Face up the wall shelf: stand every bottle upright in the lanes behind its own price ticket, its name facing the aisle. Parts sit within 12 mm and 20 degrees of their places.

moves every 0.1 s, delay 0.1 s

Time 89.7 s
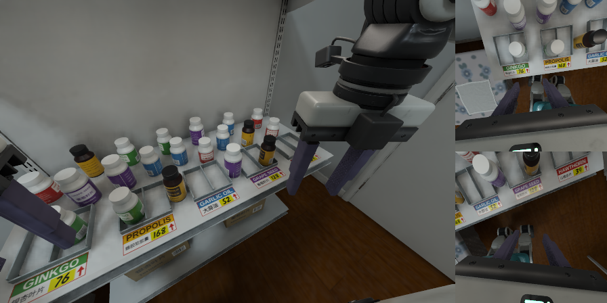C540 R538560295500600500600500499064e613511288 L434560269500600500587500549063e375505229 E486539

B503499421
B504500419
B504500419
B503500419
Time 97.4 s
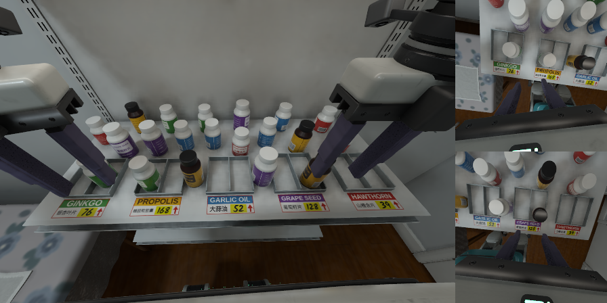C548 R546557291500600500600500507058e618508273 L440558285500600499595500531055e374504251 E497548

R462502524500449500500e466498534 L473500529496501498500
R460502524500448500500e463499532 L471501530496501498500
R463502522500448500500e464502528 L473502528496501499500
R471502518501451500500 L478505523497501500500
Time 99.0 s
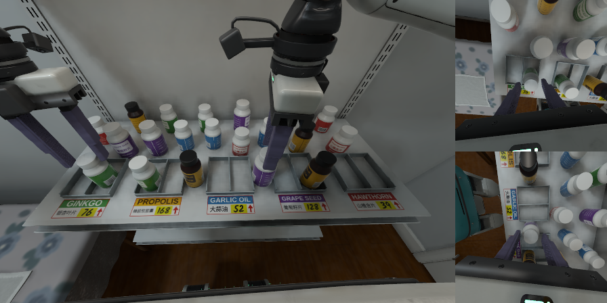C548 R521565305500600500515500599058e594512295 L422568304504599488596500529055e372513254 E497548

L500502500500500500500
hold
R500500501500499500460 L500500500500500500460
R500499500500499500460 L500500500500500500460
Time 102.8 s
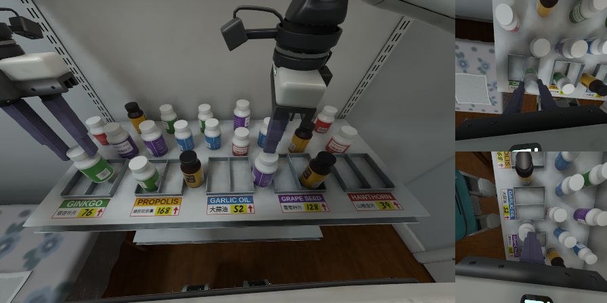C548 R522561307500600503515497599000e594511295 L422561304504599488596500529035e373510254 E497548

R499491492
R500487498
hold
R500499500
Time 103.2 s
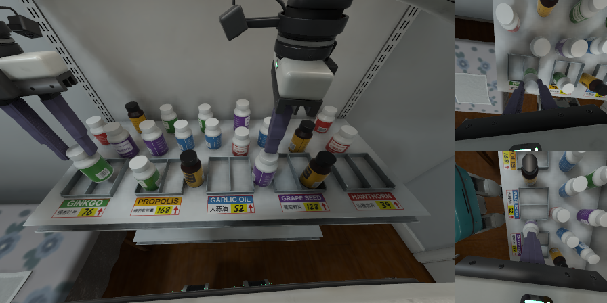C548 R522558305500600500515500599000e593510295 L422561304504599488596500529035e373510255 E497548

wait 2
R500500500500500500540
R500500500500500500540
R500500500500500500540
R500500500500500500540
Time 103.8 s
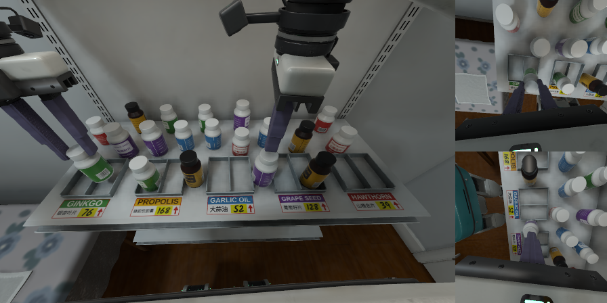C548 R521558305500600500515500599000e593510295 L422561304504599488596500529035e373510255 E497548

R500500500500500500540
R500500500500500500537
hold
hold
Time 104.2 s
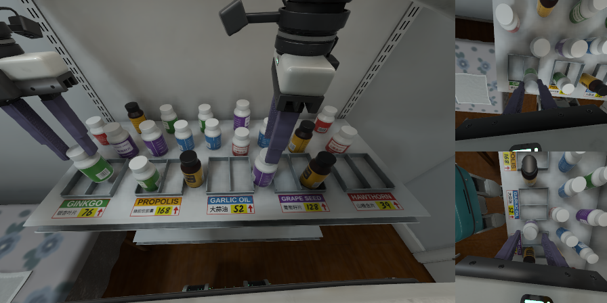C548 R521558305500600500515500599058e593510295 L422561304504599488596500529035e373510255 E497548

R500506500
R500515500
R500520500
R500517500e504505500
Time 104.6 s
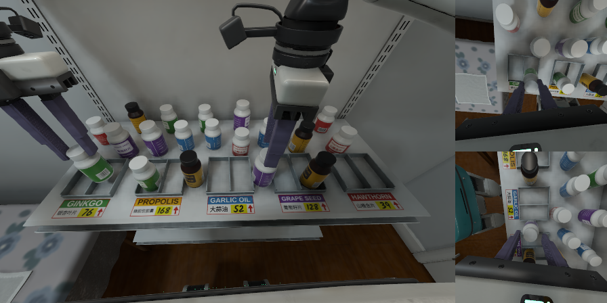C548 R521563305500600500515500599058e594513296 L422561304504599488596500529035e373510255 E497548

R500511500
hold
R500501500
hold
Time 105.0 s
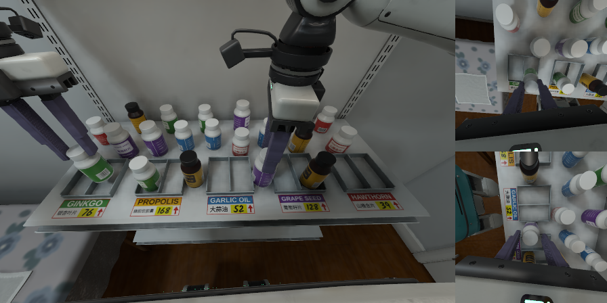C548 R521566305500600500515500599058e594513296 L422561304504599488596500529035e373510255 E497548

hold
R501500500500500500460
R501500500500500500460
R500500500500500500460 L500500500
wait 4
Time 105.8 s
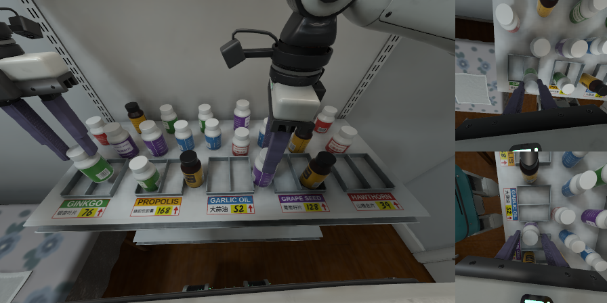C548 R522566305500600500515500599058e595513296 L422561304504599488596500529035e373510255 E497548

hold
R500500500500500500460
R500500502500500500490
R500500502501500500490
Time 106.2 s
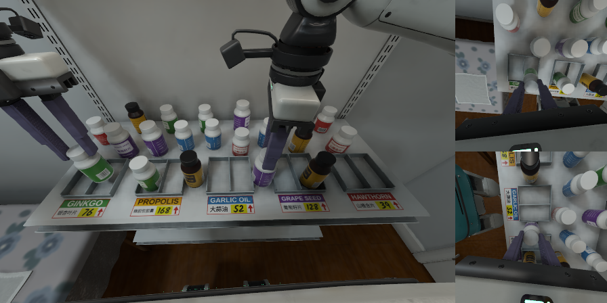C548 R521566305500600499514501599039e594513296 L422561304504599488596500529035e373510255 E497548

R500500501501500500490
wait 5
R500495502
R500490502
R500484501
R500478501
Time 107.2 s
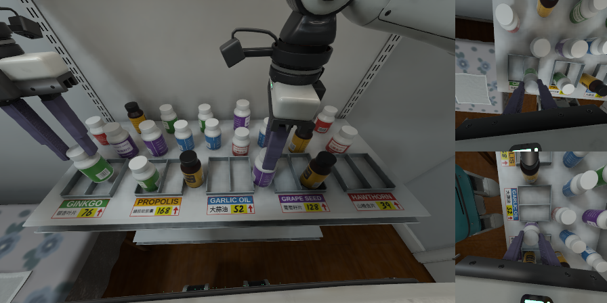C548 R521566305500600499515501599039e594513295 L422561304504599488596500529035e373510254 E497548

R500474501
R500471501
R500473500501500501490
R499478500501500501490
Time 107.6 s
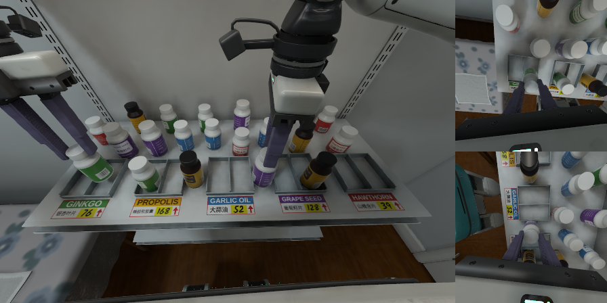C548 R522562305500600499514500599040e594512295 L422561304504599488596500528035e373510254 E497548

R499484500501500501490
hold
R500501499499500499471
hold
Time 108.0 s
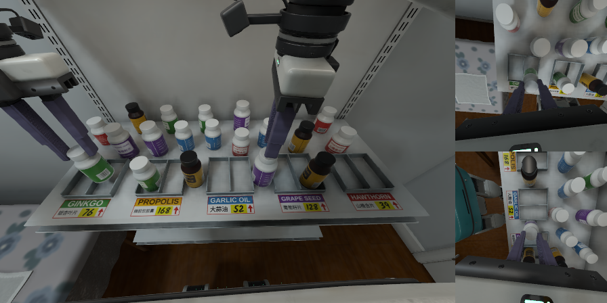C548 R521558305500600500515500599009e593510295 L422561304504599489596500529035e373510255 E497548

hold
hold
R500500500500498500540 L499500499500496500500
R500500500500496500540 L496500499500490500500
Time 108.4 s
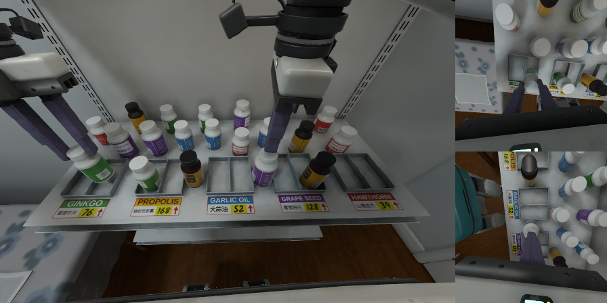C548 R521558305500600500513500599000e593510295 L422561303504599488595500531035e373511254 E497548

R500499499500494500540 L490499497500478500500
R500500498500493500540e501494497 L484499495500465500500
R500500498500493500526 L479500492500457500500
R500499499501493500500e502494497 L476500491500454500500
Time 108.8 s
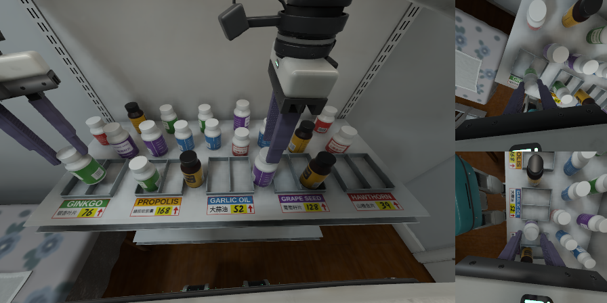C548 R521558305500600500504500600058e594509295 L415561301509599492570500571035e369514247 E497548

R500500499500495500500 L479500493500456500500
R500500499500497500500 L484501495500461500500
R500500500500498500500 L490504497499473500500
R500501501 L495506499499485500500
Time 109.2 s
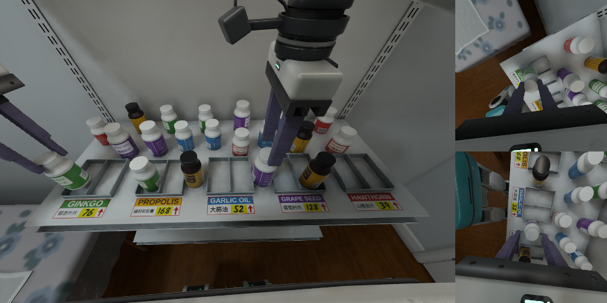C548 R521559304500600500498500600058e594508294 L408562299512599498521500598035e365520239 E497548

R500509501 L499510499500494501500
R501518500 L500513500
R501518499 L500513500500500500500
R500514500500500500460 L500510500500500499510
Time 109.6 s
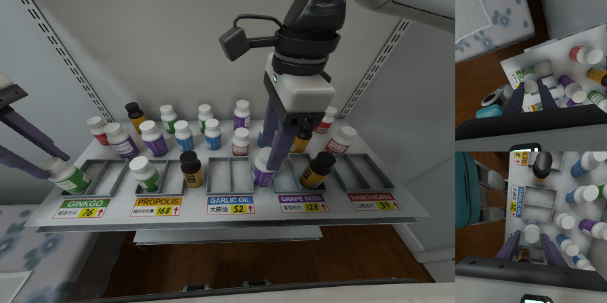C548 R522564304500600500498500600058e595511295 L408567299512599498515500599035e364522237 E497548

R500508500500500500460 L500506500500500500509
R500503500500500500460
R500500500
hold
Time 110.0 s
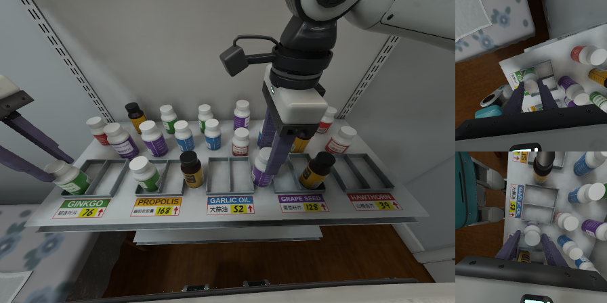C548 R522567305500600500498500600044e595512295 L408569299512599498515500599044e364523237 E497548

R500499499500500500460
R500499497499500500490
R500499497499500500490
R500499498499500500490
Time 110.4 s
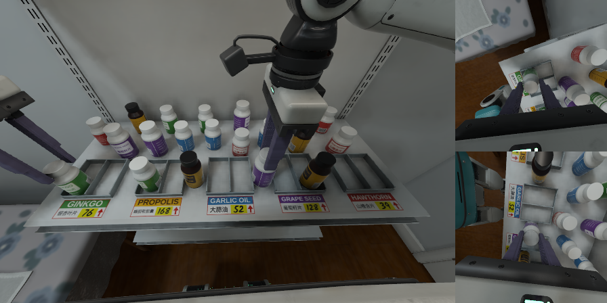C548 R522567305500600501498499600039e595512295 L408569299512599498515500599044e364523237 E497548

hold
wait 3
R500498496502499500500
R500496494505499500500
R500495492508499500500
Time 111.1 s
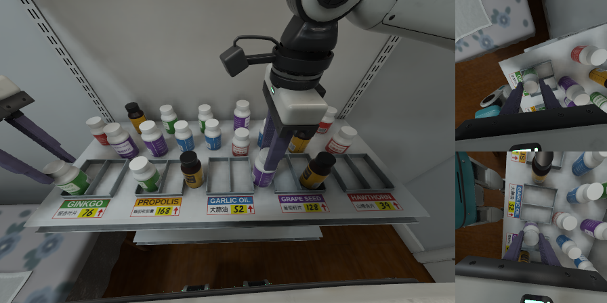C548 R522567304500600503498497600039e595512294 L408569299512599498515500599044e364523237 E497548

R500494491509499500500
R500493492508500500500
Re502491495
Le500497498
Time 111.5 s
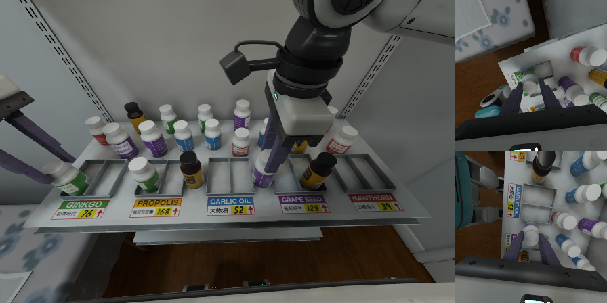C548 R522566303500600509498491600039e596510293 L408569299512599498515500599044e364523236 E497548

hold
hold
R500494491507499500500
R500494489509499500500
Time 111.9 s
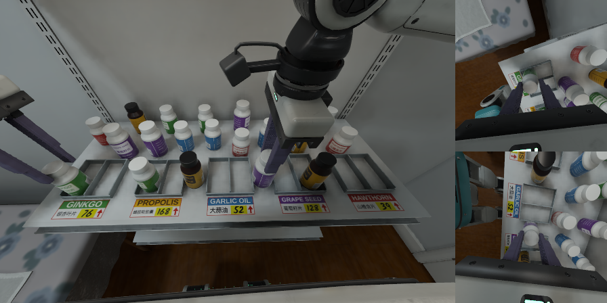C548 R522566303500599510498490599039e596510293 L408569299512599498515500599044e364522236 E497548

hold
hold
hold
hold
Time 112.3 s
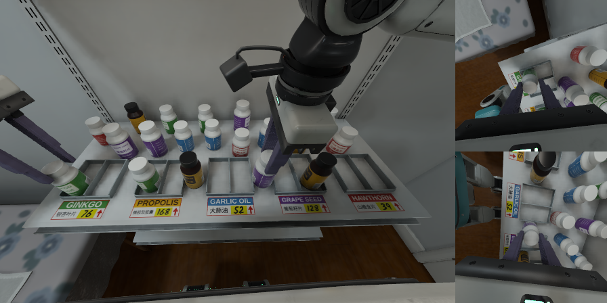C548 R522566303500599514498486599039e596509292 L408569299512599498515500599044e364522236 E497548

hold
hold
hold
hold
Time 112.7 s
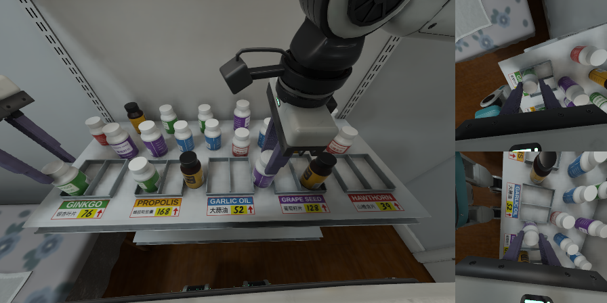C548 R522566303500599516498484599039e596509292 L408569299512599498515500599044e364522236 E497548

R500495491
hold
hold
hold
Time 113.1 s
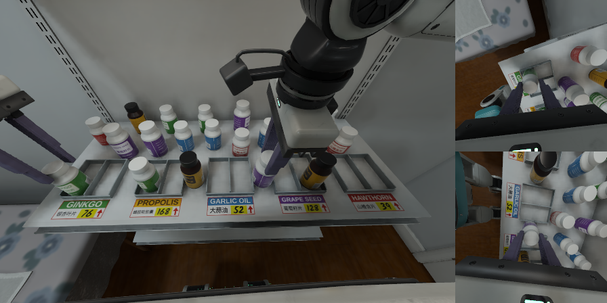C548 R522566302500599517498483599039e596509292 L408569299512599498515500599044e364522236 E497548

hold
hold
hold
hold
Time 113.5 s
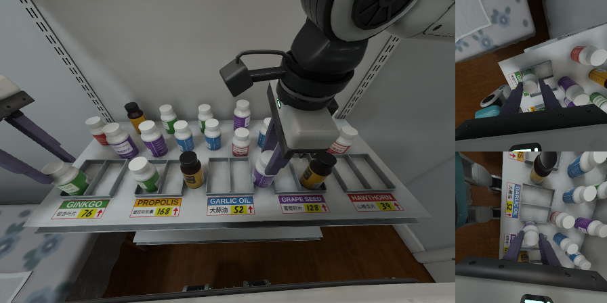C548 R522566302500599517498483598039e596508292 L408569299512599498515500599044e364522236 E497548

hold
hold
hold
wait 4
R500496492501500500500 L500496498
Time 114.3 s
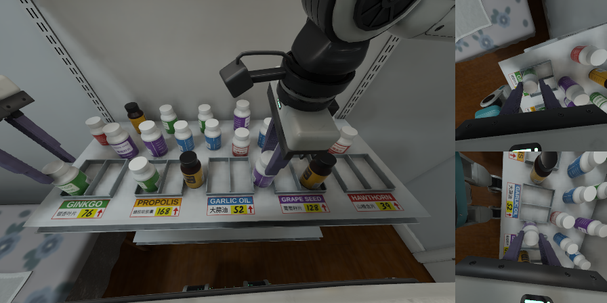C548 R522566302500598518498482598039e596508292 L408569299512599498515500599044e364522236 E497548

R500497491503500500500 L500492498
R500497490504500500500 L500487498
R500497490504500500500 L500484498
R500497490504500500500 L500482497
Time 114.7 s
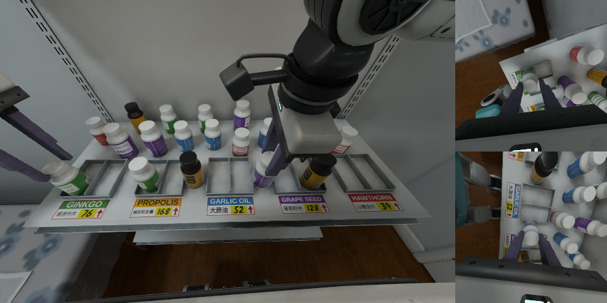C548 R522566302500598519498481598039e597508292 L408566299512599498515500599044e365521236 E497548

R500497490504500500500 L500482497
L500486497
L500490498
R500497490503499500500
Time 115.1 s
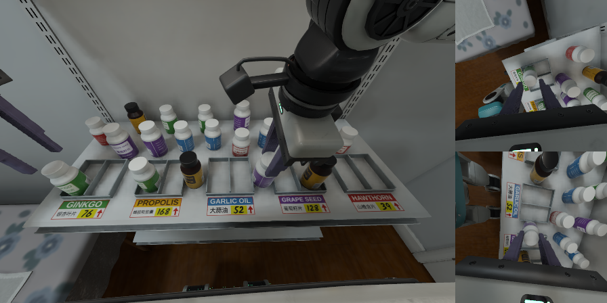C548 R522566301500598521498479598039e596508292 L408559298512599498515500599044e365518238 E497548

R500497490503499500500
R500497490503499500500
hold
R500497490503499500500
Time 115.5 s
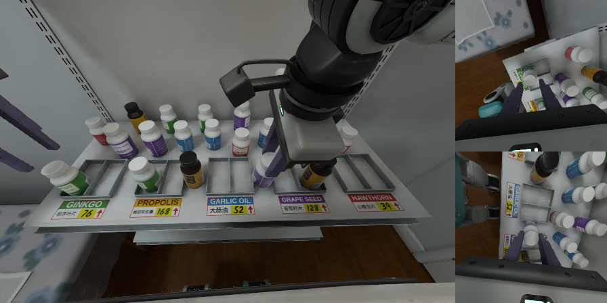C548 R522566301499597523498477597039e597507291 L408558299512599498515500599044e365518238 E497548

hold
L500498497
R500497491503500500500
hold
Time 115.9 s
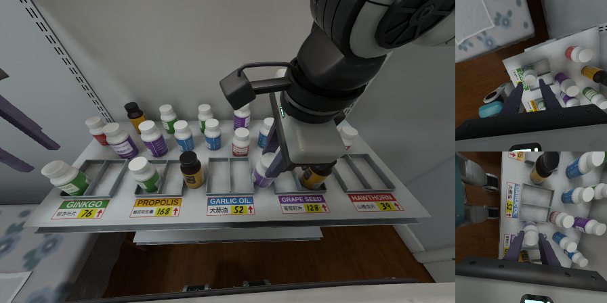C548 R522566301499597524498476597038e597507291 L408558298512599498515500599044e365518238 E497548

hold
hold
hold
L500499497
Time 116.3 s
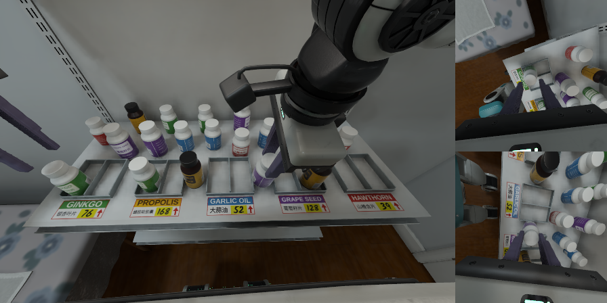C548 R522566301499597525498475597038e596507291 L408558298512599498515500599044e365518238 E497548

L500498496
hold
hold
hold
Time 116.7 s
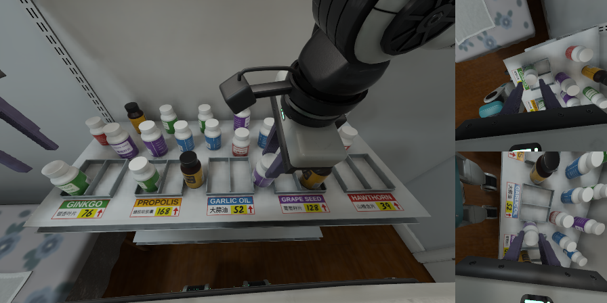C548 R522566301499597526498474597038e596507291 L408558298512599498515500599044e365518238 E497548

R500498492501499500500
R500498491503499500500
R500498490503499500500
R500497490504499500500
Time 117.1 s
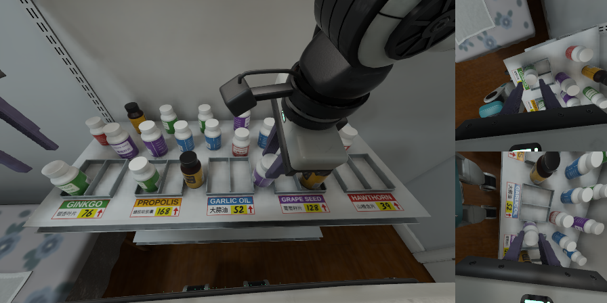C548 R522566300499596527498473596038e596506291 L408558298512599498515500599044e365518238 E497548

R500497490
R500497490
R500497490503500500500
R500498490503500500500
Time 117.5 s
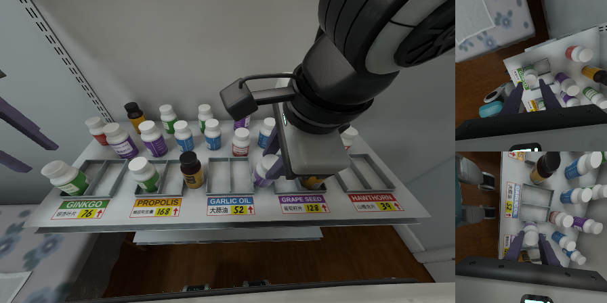C548 R522566300499596529498471596038e596506291 L408558298512599498515500599044e365518238 E497548

R500498490503500500500
hold
R500498490503499500500
R500498489
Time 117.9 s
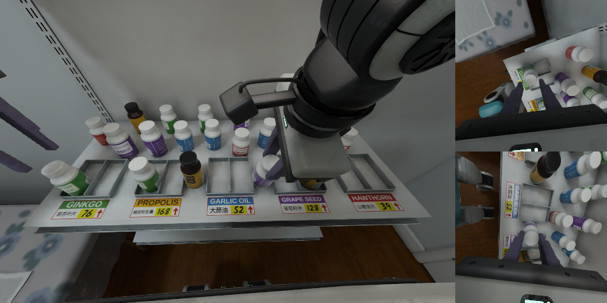C548 R522566300499595530498470595038e596506291 L408558298512599498515500599044e365518238 E497548

hold
R500498489503500500500
hold
hold
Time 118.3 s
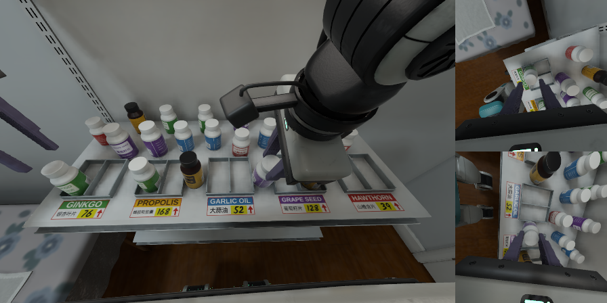C548 R522566299499595532498468595039e596505291 L408558298512599498515500599044e365518237 E497548

R500498489503499500500
hold
hold
R501498489503500500500
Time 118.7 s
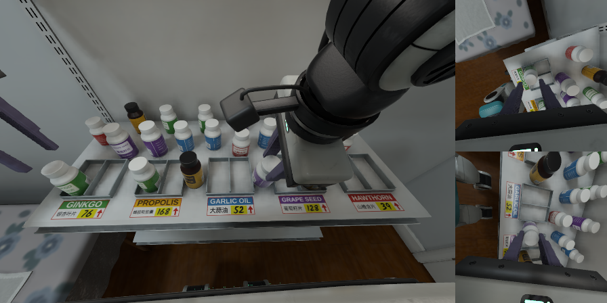C548 R522566299499594533498467594039e596505291 L408558298512599498515500599044e365518238 E497548

hold
hold
R501498489
R501498489502499500500
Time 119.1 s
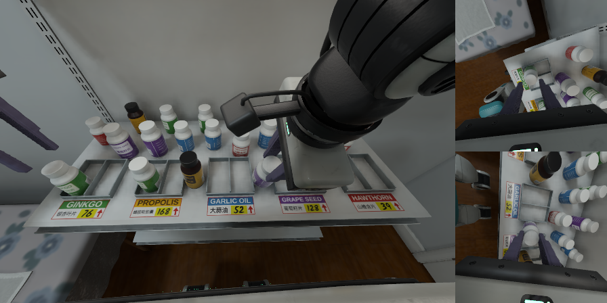C548 R522566299499594535498465594039e596504290 L408558298512599498515500599044e365518238 E497548

hold
hold
hold
hold
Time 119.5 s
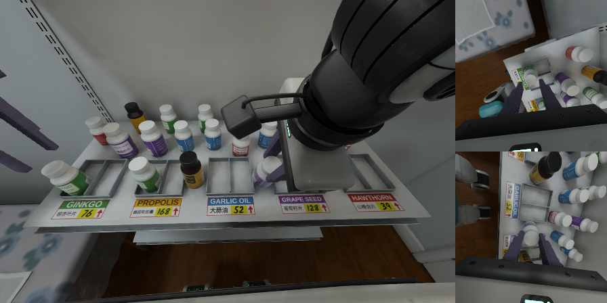C548 R522566298499593536498464593039e596504290 L408558298512599498515500599044e365518238 E497548

R500498492498500499500
R500498494496500499500
R501498495496499500500
L500500499
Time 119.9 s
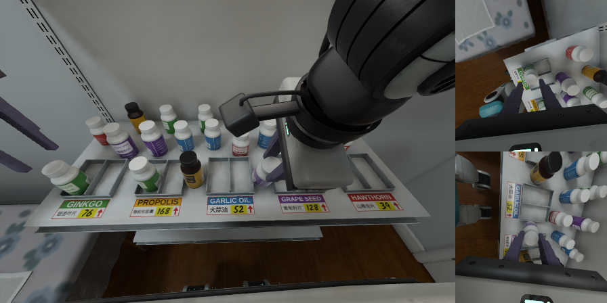C548 R522566299499594533498467594037e596505291 L408558298512599498515500599044e365518238 E497548

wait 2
R500499496
R500499497499500499500 B499500500
R500499499 B497500500
R500499501 B495500500
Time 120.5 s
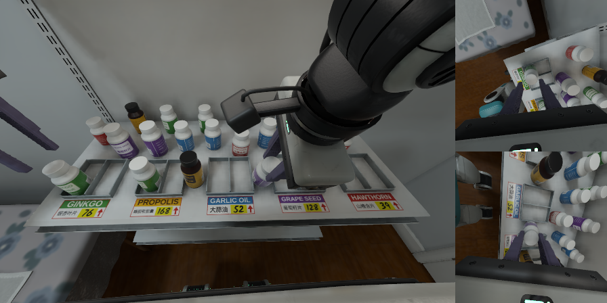C548 R522566299499594533498467594037e596505291 L408558298512599498515500599044e365518238 E497548

R500499502 B494500500
R500499503 B493500500
R500499505 B492500500
R500499506 B490500500
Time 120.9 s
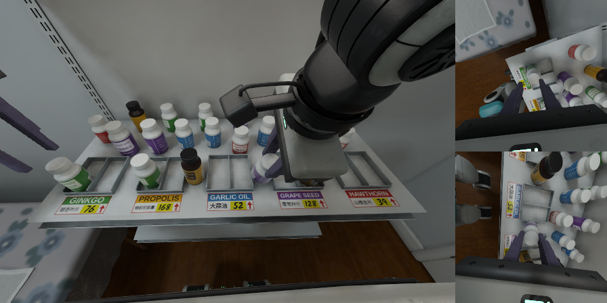C548 R521566302499594533498467594037e596506291 L408558298512599498515500599044e365518238 E497548

R500499508 B489500500
R500499509 B488500500
R500499510 B487500500
R500499510 B486500500
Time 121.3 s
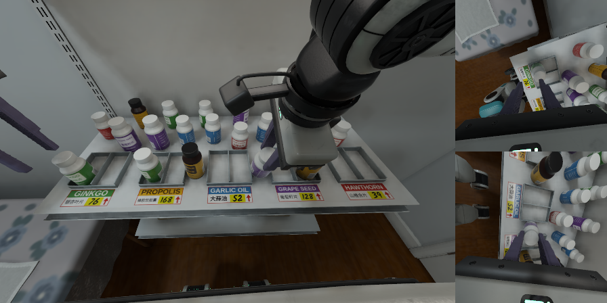C548 R521566307499594533498467594037e596508291 L408558298512599498515500599044e365518237 E497548

R500499511e500500500 B485500500
R500499512e500500500 B485500500
R500499512e499501501 B484500500
R499499513 B484500500
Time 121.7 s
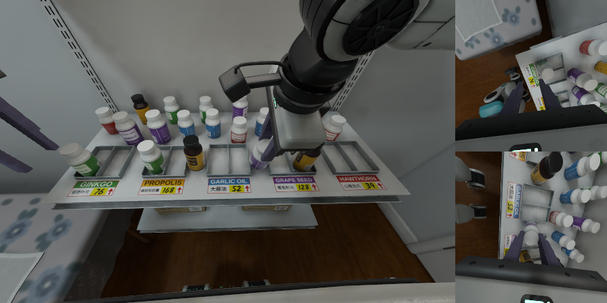C548 R521565313499594533498467594037e597508292 L408558298512599498515500599044e365518237 E497548

R499499513 B484500500
R499499512 B484500500
R499499513 B483500500
R499499512 B483500500
